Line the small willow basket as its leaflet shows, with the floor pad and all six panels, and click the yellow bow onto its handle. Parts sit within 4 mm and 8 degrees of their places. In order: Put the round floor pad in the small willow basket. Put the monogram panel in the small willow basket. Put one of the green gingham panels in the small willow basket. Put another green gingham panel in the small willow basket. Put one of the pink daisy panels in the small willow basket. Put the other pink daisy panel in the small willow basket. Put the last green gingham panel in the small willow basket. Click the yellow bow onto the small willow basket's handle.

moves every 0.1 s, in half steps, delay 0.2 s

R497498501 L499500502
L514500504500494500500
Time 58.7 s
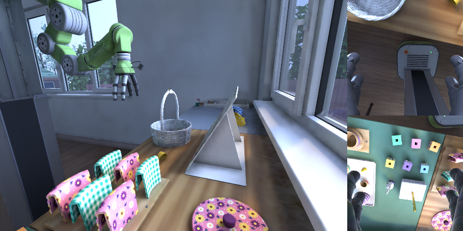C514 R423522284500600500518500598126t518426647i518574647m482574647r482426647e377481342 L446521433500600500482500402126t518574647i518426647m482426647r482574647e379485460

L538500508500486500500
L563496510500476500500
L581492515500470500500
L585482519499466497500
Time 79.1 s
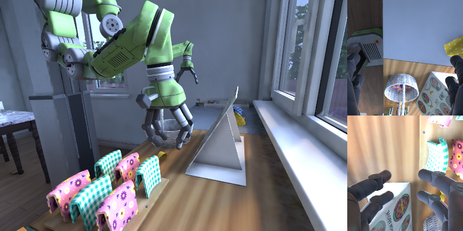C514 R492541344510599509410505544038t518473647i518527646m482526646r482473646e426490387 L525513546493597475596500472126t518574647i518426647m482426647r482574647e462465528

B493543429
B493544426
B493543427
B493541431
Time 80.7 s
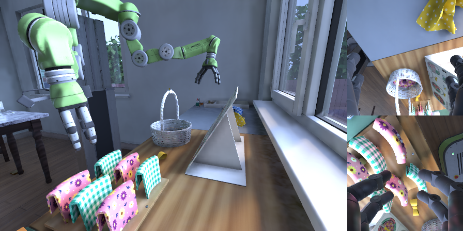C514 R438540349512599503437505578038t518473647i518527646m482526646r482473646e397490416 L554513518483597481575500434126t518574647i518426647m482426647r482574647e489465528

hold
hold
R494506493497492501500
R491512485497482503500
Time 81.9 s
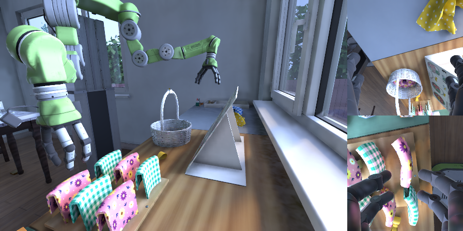C514 R434550338506600500411506544038t518473647i518527646m482526646r482473646e399491409 L554513518483597480575500434126t518574647i518426647m482426647r482574647e489465528

R494506493496490500500
hold
hold
hold
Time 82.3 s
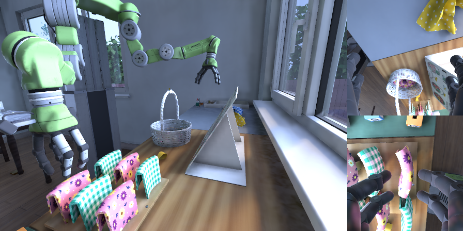C514 R433552336506600497407507536038t518473647i518527646m482526646r482473646e398491408 L554513518483597480575500434126t518574647i518426647m482426647r482574647e489465528

hold
hold
R497498501
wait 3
R497526501t500505500i500495500m500495500r500505500
R497550501501498498500
R499554502t500505500i500495500m500495500
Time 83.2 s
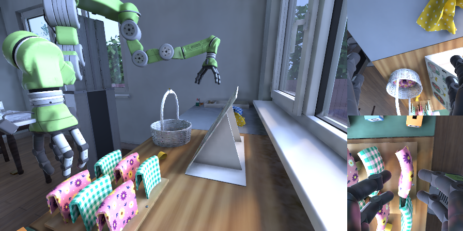C514 R433552336506600497407507536038t518473647i518527646m482526646r482473646e398492408 L554513518483597480575500434126t518574647i518426647m482426647r482574647e489465528

R500542500t500505500i500495500m500495500r500505500
R499524502t500505500i500495500m500495500
Rt500505500i500495500m500495500r500504500
Rt500505500i500495500m500495500r500505500
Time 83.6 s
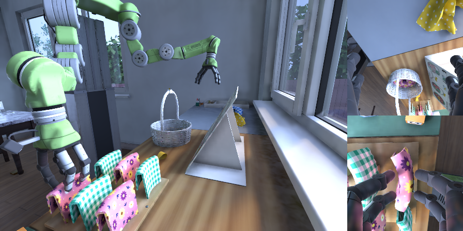C514 R433563336507600498407507536024t518480647i518520646m482520646r482480646e398494408 L554513518483597481575500434126t518574647i518426647m482426647r482574647e489465528

R497498501t500501500i500498500m500495500
Rt500506498i500491497m500491497r500509497
Rt500519491i500473487m500474487r500526487
Rt500530483i500460475m500460474r500540475
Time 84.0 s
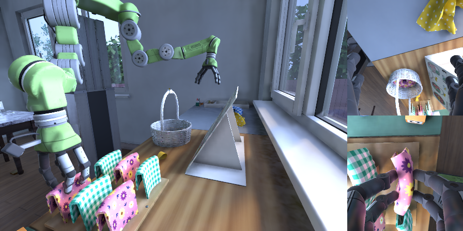C514 R433563336507600498407507536019t518483647i518518647m482517647r482482647e398495408 L554513519483597480575500434126t518574647i518426647m482426647r482574647e489465528

Rt500532481i500457471m500457471r500543472
Rm500458471r500542473
Rt501530482r500541473
R499494502
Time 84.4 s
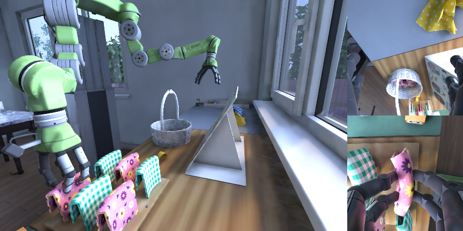C514 R433563336507600498407507536014t518486646i518516646m482515646r482485645e398495408 L554513518483597481575500434126t518574647i518426647m482426647r482574647e489465528

R499472502
R497446501
R497428501
R499424502
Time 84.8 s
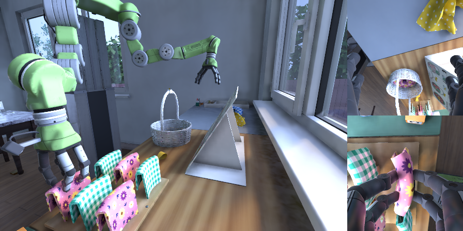C514 R433559336507600497407508536014t518486645i518516646m482515646r482485645e398493409 L554513518483597481575500434126t518574647i518426647m482426647r482574647e489465528

R504432506
R509444515
R525458537
R542470559
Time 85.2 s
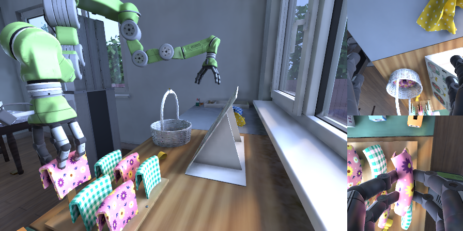C514 R434545337507600497407508536014t518486645i518516646m482515646r482485645e398489409 L554513519483597480575500434126t518574647i518426647m482426647r482574647e489465528

R556478576
R561482585
R565484587
R565486587
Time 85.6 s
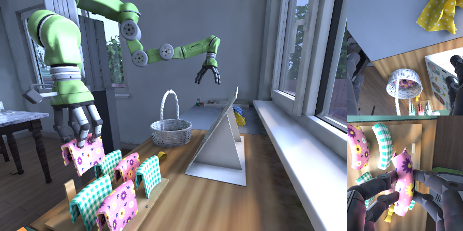C514 R444538350507600497407508536014t518486645i518516646m482515646r482485645e399489418 L554513518483597481575500434126t518574647i518426647m482426647r482574647e489465528

R563488588
R560490589
R553490595
R543492599e497498532
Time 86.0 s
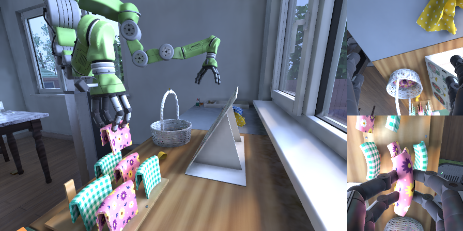C514 R458536369507600497407507536014t518486645i518516646m482515646r482485645e401490425 L554513519483597481575500434126t518574647i518426647m482426647r482574647e489465528

R531494605
R520494606
R506498607
R497500610
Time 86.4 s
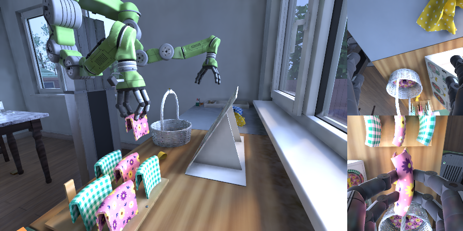C514 R466534390507600497407507536014t518486645i518516646m482515646r482485645e398490433 L554514519483597481575500434126t518574647i518426647m482426647r482574647e489464528

R492502610
R492502610
R495504609
R497506608
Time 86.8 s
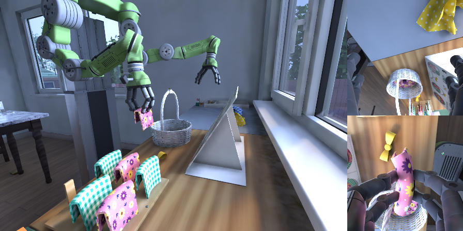C514 R467534414507600497407508536014t518486645i518516646m482515646r482485645e390492440 L554513519483597480575500434126t518574647i518426647m482426647r482574647e489464528

R501510609
R506512607
R511516602
R514520595
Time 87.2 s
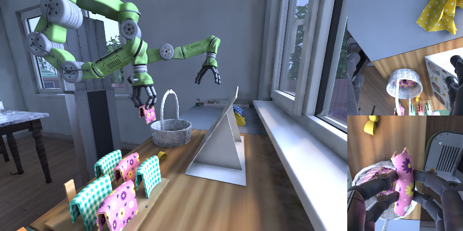C514 R467536437507600496407508536014t518486645i518516646m482515646r482485645e388495441 L554513519483597480575500434126t518574647i518426647m482426647r482574647e489464528

R514520580t500529483m500457470
R512516559
R506508531
hold
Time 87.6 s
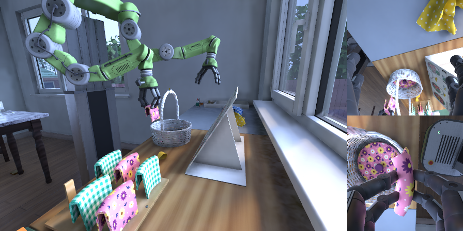C514 R470540456507600497407507536014t518486645i518516646m482515646r482485645e393497443 L554514519483597480575500434126t518574647i518426647m482426647r482574647e489464528

R498500499503500499500
hold
hold
hold
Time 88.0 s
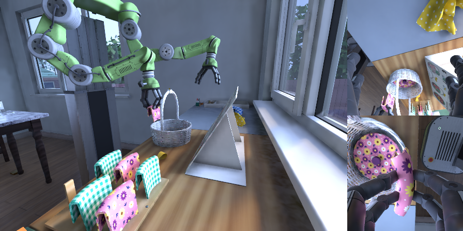C514 R471540459507600498407507536014t518486645i518516646m482515646r482485645e393498443 L554513519483597480575500434126t518574647i518426647m482426647r482574647e489464528

hold
hold
R497500497
hold
hold
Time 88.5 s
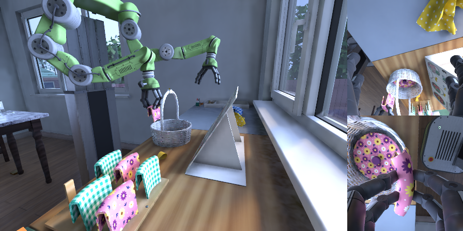C514 R471540458507600498407507536014t518486645i518516646m482515646r482485645e393498443 L554513519483597480575500434126t518574647i518426647m482426647r482574647e489464528

hold
R498520499500498500500
R498542499
R498556499
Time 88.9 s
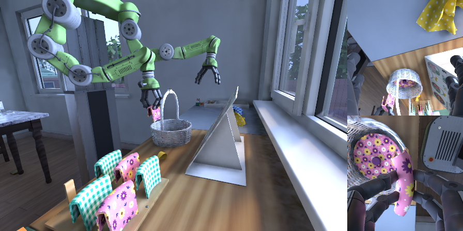C514 R471542458507600498407507535014t518486645i518516646m482515646r482485645e393498443 L554513519483597480575500434126t518574647i518426647m482426647r482574647e489464528

R496560498
R496562498500500500500
R496562500
R497550501
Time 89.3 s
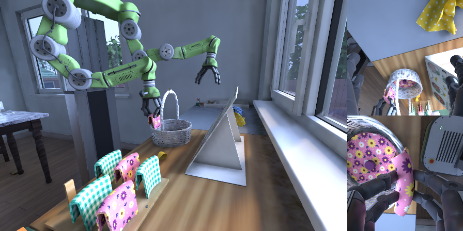C514 R471555458506600498407507535014t518486645i518516646m482515646r482485645e392503443 L554513519483597480575500434126t518574647i518426647m482426647r482574647e489464528

R498534499
R498516499
hold
hold
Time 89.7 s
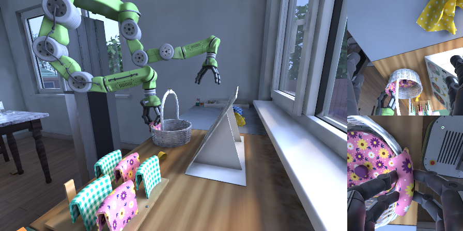C514 R471563458506600498407507535014t518486645i518516646m482515646r482485645e391505443 L554513519483597480575500434126t518574647i518426647m482426647r482574647e489464528

R496500498
hold
R496500498
hold
R496500498
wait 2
R496502498t500515493i500475489m500475488r500523490
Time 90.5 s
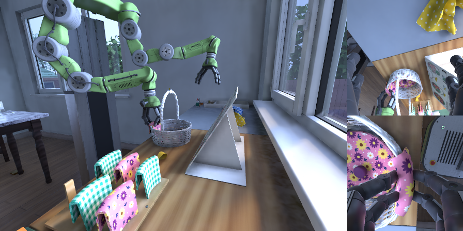C514 R470563458506600498407507535014t518486645i518516646m482515646r482485645e391505443 L554513519483597480575500434126t518574647i518426647m482426647r482574647e489464528

Rt500499500i500499500m500499500r500501500
Ri500501500m500501500r500499500
R498502499t500499500i500502500m500501500r500499500
R498500499t500499500i500502500m500501500r500499500
R498496499t500498500i500502500m500502500r500499500
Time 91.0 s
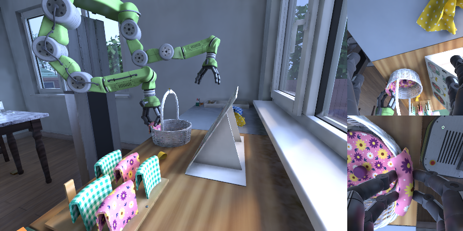C514 R470563458507600498407507535019t518483646i518518646m482517646r482482646e391505443 L554513519483597480575500434126t518574647i518426647m482426647r482574647e489464528

R498476499t500491500i500508500m500510500r500491500
R498458499
R494452493m500507500r500494500
R489458480
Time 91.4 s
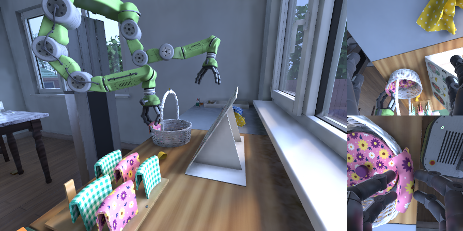C514 R470559458507600498407507535033t518475646i518524646m482525647r482475646e391504443 L554513519483597480575500434126t518574647i518426647m482426647r482574647e489464528

R480468455
R473476430500502500500
R468482412500504500500
R467488403
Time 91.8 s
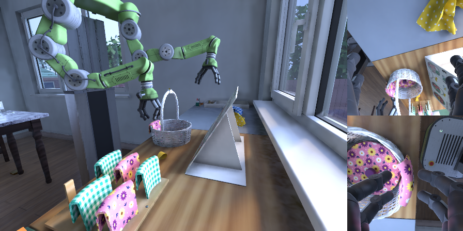C514 R467552449507600498407507535037t518474646i518527646m482527647r482474646e387502442 L554513519483597480575500434126t518574647i518426647m482426647r482574647e489464528

R474490398499504502500
R479492395497504501500
R491496394497504501500
R497500394497504501500
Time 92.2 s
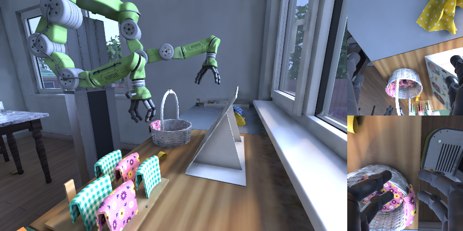C514 R462549428507600499408507538037t518474646i518527646m482527647r482474646e383500442 L554513519483597480575500434126t518574647i518426647m482426647r482574647e489464528

R504500393498506499500
R507502392498506499500
R498504393497506501500
R484506395497506501500
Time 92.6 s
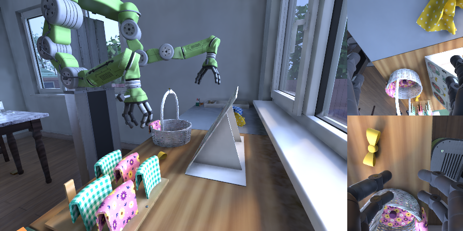C514 R462549405507600498409507541037t518474646i518527646m482527647r482474646e390500439 L554513519483597480575500434126t518574647i518426647m482426647r482574647e489464528

R467506399498506499500
R454506404498506499500
R446506412498506499500
R444506422498506499500
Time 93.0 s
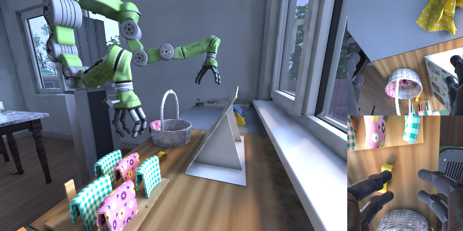C514 R457551384506600498411507545037t518474646i518527646m482527647r482474646e394499434 L554513519483597480575500434126t518574647i518426647m482426647r482574647e489464528

R451504436
R460502452497504501500
R477502473
hold
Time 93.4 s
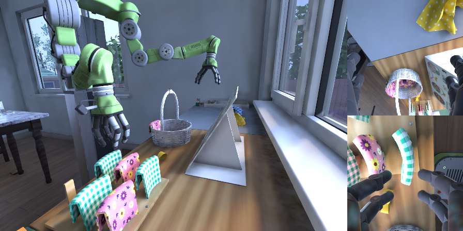C514 R447552370507600498413507548037t518474646i518527646m482527647r482474646e393499430 L554513519483597480575500434126t518574647i518426647m482426647r482574647e489464528

hold
R499498502
hold
hold
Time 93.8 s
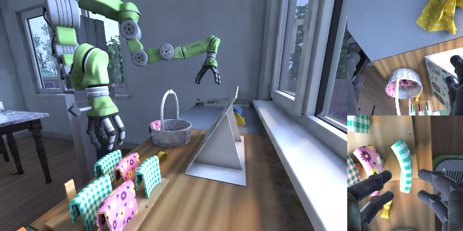C514 R446552369506600497413507548037t518474646i518527646m482527647r482474646e393499430 L554513519483597480575500434126t518574647i518426647m482426647r482574647e489464528

hold
R499498502
hold
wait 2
R498524499t500504500i500495500m500495500r500504500
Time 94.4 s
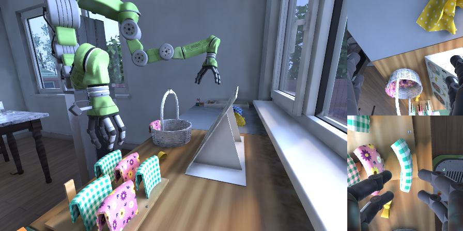C514 R446552369506600497413507548037t518474646i518527646m482527647r482474646e393499430 L554513519483597480575500434126t518574647i518426647m482426647r482574647e489464528

R498550499
R500554500m500495500r500504500
R499544502t500504500i500496500m500495500r500504500
R497524501i500496500m500495500r500504500
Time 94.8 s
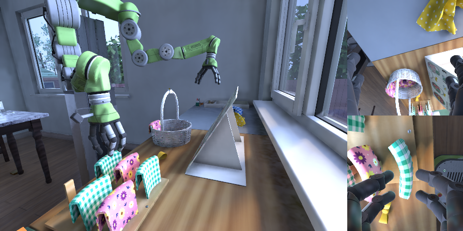C514 R446560369506600497413507549029t518477646i518522646m482523647r482477646e393502430 L554513519483597480575500434126t518574647i518426647m482426647r482574647e489464528

Rt500504500i500496500m500495500r500504500
Rt500504500i500496500m500495500r500504500
Ri500496500m500495500r500504500
Rt500499500i500499500m500499500r500501500
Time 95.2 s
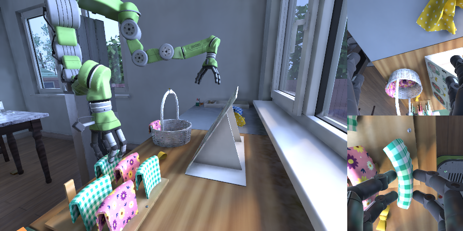C514 R446563369506600497413507548020t518482646i518518647m482518647r482481646e393503431 L554513519483597480575500434126t518574647i518426647m482426647r482574647e489464528

R498500499t500511496i500482493m500482492r500518493
Rt500523489i500466482m500466481r500534482
Rt500531482i500458471m500457470r500543471
Ri500459472m500458471r500542472
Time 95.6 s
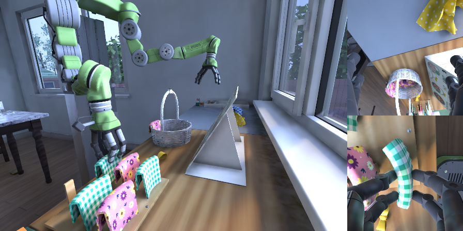C514 R446563369506600497413507549016t518483646i518515646m482515646r482483646e393503431 L554513519483597480575500434126t518574647i518426647m482426647r482574647e489464528

Rm500459472r500541473
R497494501t501529484
R497472501
R498446499
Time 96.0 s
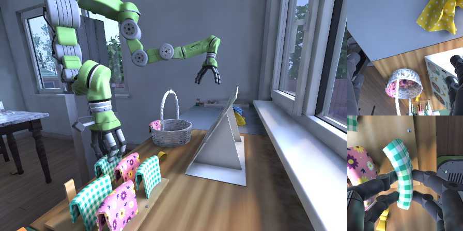C514 R446563369506600497413507549015t518484645i518515646m482515646r482484645e393502431 L554513519483597480575500434126t518574647i518426647m482426647r482574647e489464528

R498432499
R500426500
R503432503
R509442510500496500500
